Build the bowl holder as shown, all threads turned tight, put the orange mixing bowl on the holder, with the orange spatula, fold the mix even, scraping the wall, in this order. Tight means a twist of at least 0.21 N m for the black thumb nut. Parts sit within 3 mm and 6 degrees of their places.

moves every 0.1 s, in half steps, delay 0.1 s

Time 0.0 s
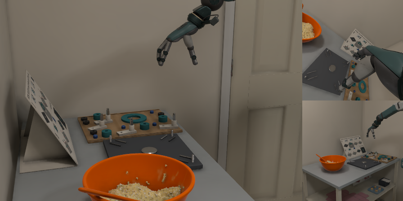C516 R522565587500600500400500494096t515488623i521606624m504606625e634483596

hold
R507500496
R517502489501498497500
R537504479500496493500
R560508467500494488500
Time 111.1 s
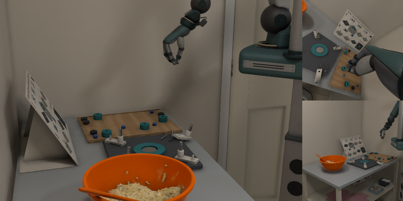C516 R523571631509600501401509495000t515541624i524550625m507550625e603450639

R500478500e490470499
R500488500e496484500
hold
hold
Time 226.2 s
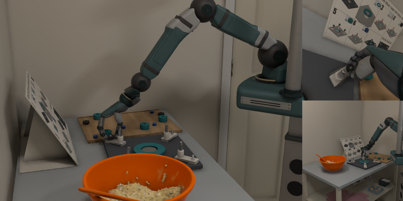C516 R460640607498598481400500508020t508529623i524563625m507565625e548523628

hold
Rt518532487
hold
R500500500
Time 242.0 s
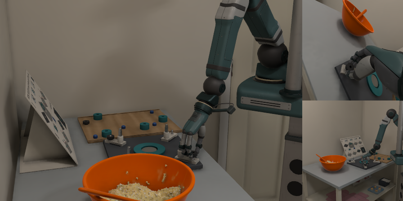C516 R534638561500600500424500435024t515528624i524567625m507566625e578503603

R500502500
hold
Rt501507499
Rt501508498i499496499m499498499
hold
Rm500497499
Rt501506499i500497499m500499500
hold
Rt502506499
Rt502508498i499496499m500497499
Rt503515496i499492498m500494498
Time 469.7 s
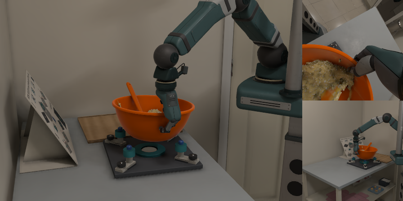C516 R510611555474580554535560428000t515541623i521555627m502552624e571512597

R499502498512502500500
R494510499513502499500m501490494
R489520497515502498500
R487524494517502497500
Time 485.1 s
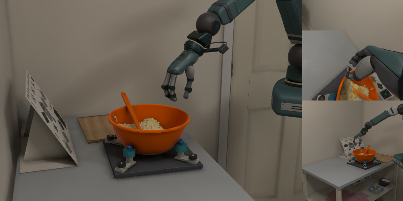C516 R521582543500600500415500447030t515524624i521569625m504569626e610492604

R498500501
hold
hold
hold
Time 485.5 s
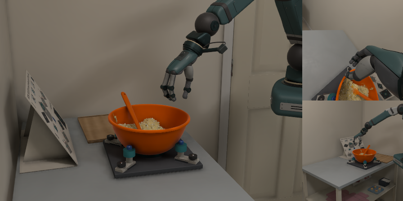C516 R520582543500600500415500447030t515524624i521569625m504569626e610492604

hold
hold
hold
hold
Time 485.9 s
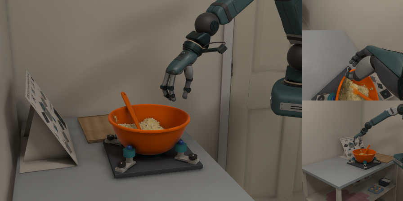C516 R520582543500600500415500447030t515524624i521569625m504569626e610492604

hold
hold
hold
R491488515501500502500t500498500i500503500m501502499
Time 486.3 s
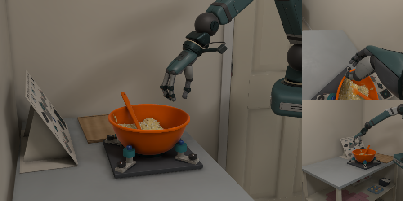C516 R520582543500600500415500447030t515524624i521569625m504569626e610492604

R479478534504502502500t500494500i500506500m501506499
R464480560505504504500t500493500i500507500m500507500
R453492579509504506500
R446500588510504508500t500492500i500508500m500507500
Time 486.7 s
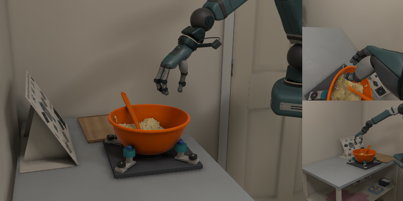C516 R514579552498600503414499449041t515519624i521575625m504575625e610491606

R446502591510504508500t500495500i500505500m500505500
R444500592511504507500t500490500i500510500m500510500
R445500593510504505500t500496500i500504500m500504500
R444500592510504505500t500489500i500510500m500510500
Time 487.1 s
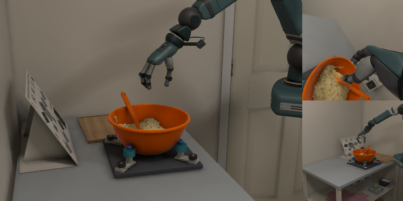C516 R503579570493599510413499451058t515511625i521583625m504583625e607492610

R444500592511502507500t500495500i500504500m500504500
R445500593513502506500t500488500i500511500m500511500
R445500593512502504500t500495500i500505500m500505500
R445500593512502504500t500489500i500508501m500512500
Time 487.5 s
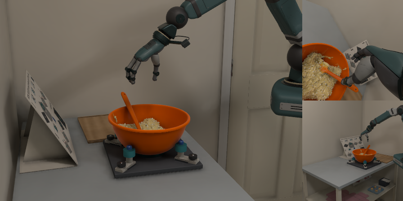C516 R491579589490598518412499453076t515501625i521593625m504592625e601494614

R446500591510502505500t500494500i500506500m500506500
R454500581510502505500t500491499i500510499m500510500
R460500568509500504500t501494498
R471498549507500503500i500505499m500506500
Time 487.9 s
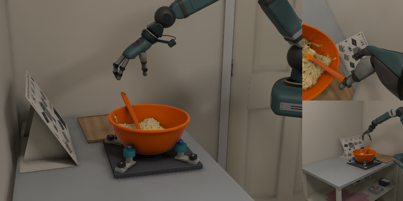C516 R481579606487596525411500454096t515492624i521603625m504602626e595498619

R482500532t500497499
Ri500501500
hold
R499500503500500500500
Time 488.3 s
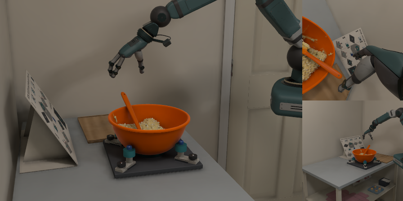C516 R478579612486595528411501454096t515488623i521605624m504606626e592500621

R499500503
hold
hold
hold
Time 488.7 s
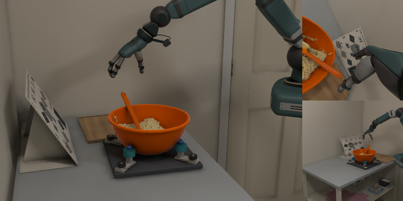C516 R477579612487595528411501454096t515488623i521606624m504606626e592500621

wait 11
Rt502501501i500501500
Rt524516503i501509496m500505499
Rt552546494i503522488m500514497
Rt558575475i504529481m500529491
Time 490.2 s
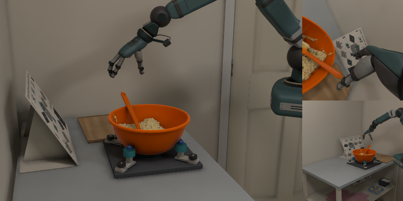C516 R477579612487595528411501454096t528494625i521609623m504609625e592500621

Rt531590456i504527480m501535484
Rt493578456i503519482m501531481
hold
Rt485517491i501504495m500504496
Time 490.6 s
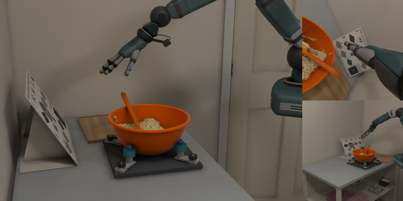C516 R477579612487595528411501454036t571592580i526638603m504648608e592500621

Rt495503499i500490506m500493505
Rt501498502i498467512m500472514
Rt502497502i497449506m500451511
Rt503496503i498454495m500447501
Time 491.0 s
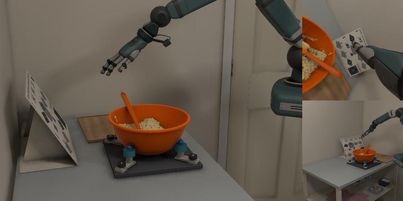C516 R477579612487595528411501454011t561600577i524618613m505633616e592500621

Rt504497502m500461492
Rt503498500i500490495
Rt501499501i500497498
hold
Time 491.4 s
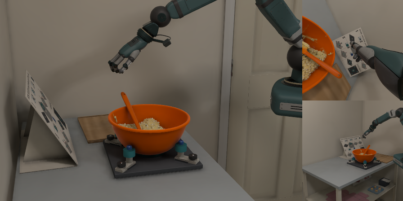C516 R477579612487595528411501454000t565597579i523581605m505585611e592500621

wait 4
R501510502
R499520503
R497538507500502500500
R496550509499502498500
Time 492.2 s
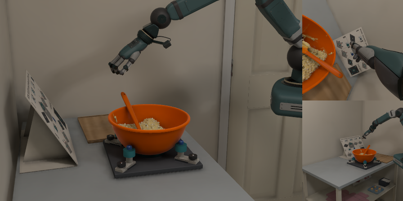C516 R478581612487595528411501454000t564596580i523580605m505584611e592500621

R497558511499504498500
R496558509
R496556509500502500500
R496554512500502500500
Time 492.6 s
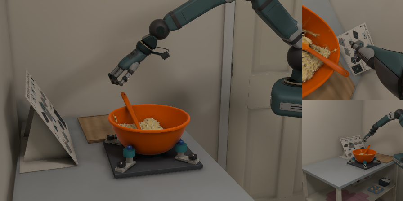C516 R477593614488595528410501456000t564596580i523580605m505584611e587504621

R496550512500502500500
R496548512500502500500
R495546515500502500500
R495546515500504500500
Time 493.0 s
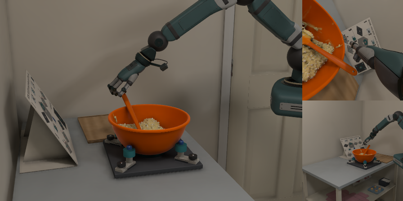C516 R476603616489595528410502457000t564596580i523580605m505584611e583508622

R495544515
R497540514
R506530513500502500500
R515518512
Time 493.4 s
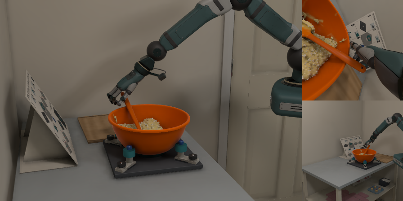C516 R475613619490595528409502459000t564596580i523580605m505584611e579512623

R522510512500502500500
R518504510
R511502507
hold
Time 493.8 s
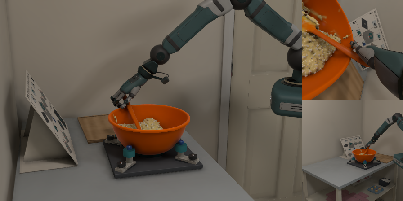C516 R478615622490595528408502460000t564596580i523580605m505584611e580511624

hold
hold
hold
hold
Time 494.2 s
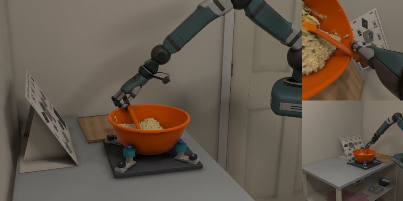C516 R479616622490595528408502460000t564596580i523580605m505584611e580511624

hold
hold
Ri499487493m500486493
Rm500485492
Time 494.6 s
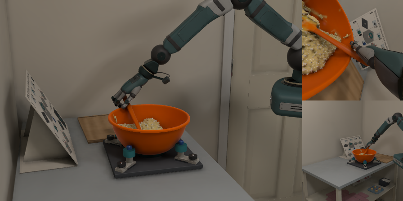C516 R479616622490595528408502460000t564596580i523580605m505584611e580511624

Ri500487493m500486492
Ri500490491m500488490
Ri500491491m500490490
Rm500491489
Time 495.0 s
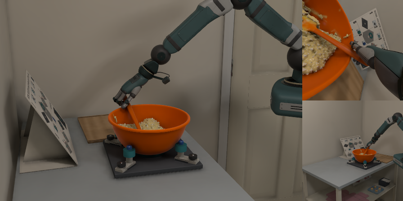C516 R479616622490595528408502460000t564596580i523565596m505567601e580511624

Ri500503503m500493489
Rm500493489
Rm500493488
Rm500493488
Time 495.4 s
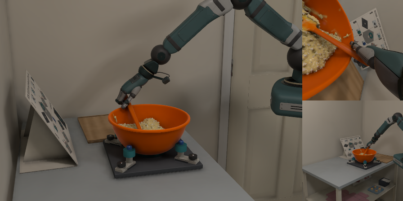C516 R479616622490595528408502460000t564596580i523563593m505556586e580511624

Ri500498498m500500499
Ri500497497m500500499
Rt499500500i500496496m500500498
Ri500496495
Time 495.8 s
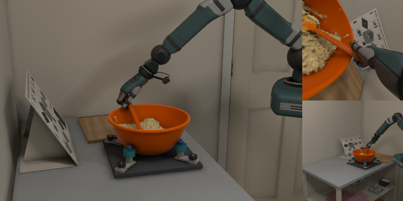C516 R479616622490595528408502460000t564596580i522563593m505552580e580511624

Ri500495495m500499496
Rt498501499i500496495m500499496
Rt497502499i500497496m500499495
Rt496502499i500497496
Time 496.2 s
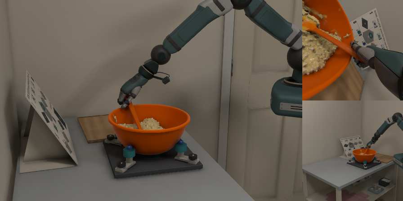C516 R479616622490595528408502460000t563596580i522557587m505550576e580511624

Rt496502499i500497496m500499495
Ri500498496m500500495
Rt496501499i500498496m500500495
Ri500498496m500500495
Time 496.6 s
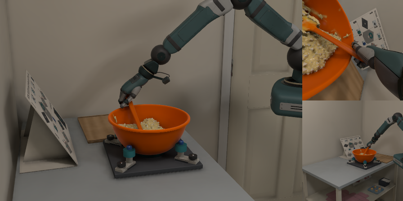C516 R479616622490595528408502460000t559599579i522554582m505548572e580511624

Rt497501500i500498496
Rt499500500i500498496m500500496
Rt502499501i500498496m500500496
Rt505498501i500499496m500500496
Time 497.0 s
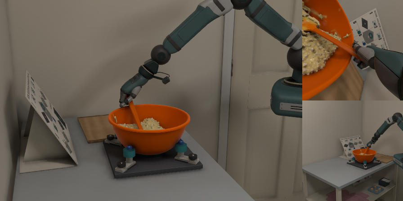C516 R479616622490595528408502460000t556600578i522552578m505547568e580511624

Rt508496502i500499496m500500496
Ri500499496m500501496
Ri500499496m500501496
R499500503500500500500t503498501i500499496m500501496
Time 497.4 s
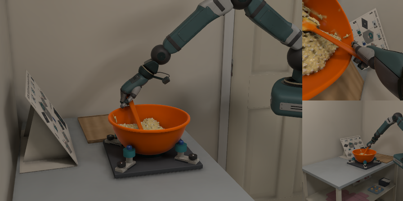C516 R479616622490595528408502461000t561598579i522550574m505545565e580511624

Ri500499496m500501496
Ri500499496m500501496
Ri500499496m500501496
R501500506i500500496m500501496
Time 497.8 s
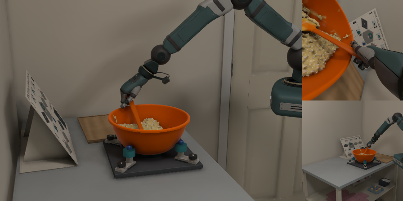C516 R479615621490596527408502461000t563597578i522548572m505544563e580511623

Ri500500496m500501496
R501500506i500500496m500501496
R499492503503496505500i500500496m500501496
R499482498506492510500i500500496m500501496
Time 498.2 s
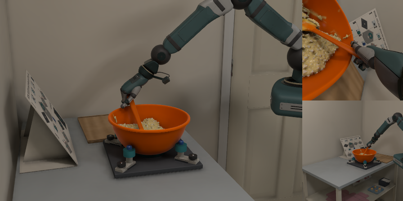C516 R479615621490596527408501461000t563597578i522547570m505543560e580511623

R500466493511486514500i500500496m500501496
R500454488514480519500i501500496m500501496
R498448485517480523500i501500496m500502496
R497448480517480523500i500500496m500502496
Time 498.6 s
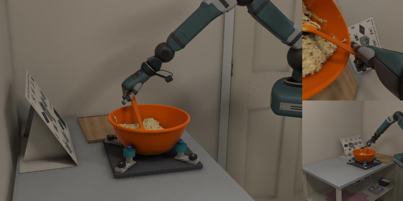C516 R478609619478592532412495453000t563597578i522545567m505542557e584507622

R497450480517480523500i500500496
R498450478518480524500i500500496
R503450475518480522500
R506452472518480522500i500501496
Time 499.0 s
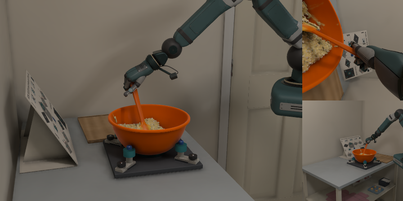C516 R477598615458582537421487440000t564596579i523544565m505541554e589502621

R510456470520480521500i500501496
R513456468520480521500
R512456467520482521500i500501496
R513456468519482519500i500501496
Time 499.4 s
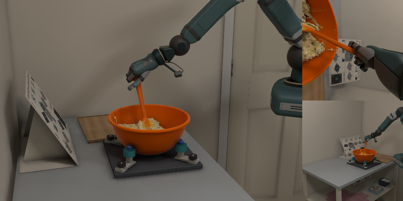C516 R478588609440569541433485427000t564596579i522543563m505542554e595498619

R512458467521482518500
R512456467522484519500i500501496
R511454465522484519500
R513450464521484518500
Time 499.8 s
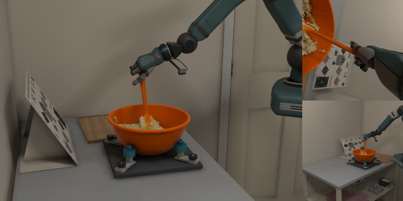C516 R480578602426553542444488418000t564596579i522543562m505542554e600494617

R514448463521484515500i500501496
R513450461520486513500
R510460470515488509500
R506472480511492507500
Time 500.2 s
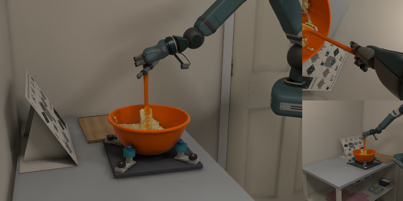C516 R483566594416536540456496410000t565596579i522542561m505542553e607491616

R503486489
hold
hold
hold
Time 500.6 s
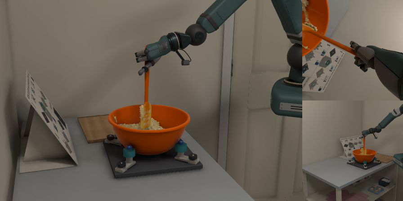C516 R483563592414533539458498409000t565596579i522542561m505542553e608491616

hold
R503538505
R506572513500502500500
R510580534500506500500
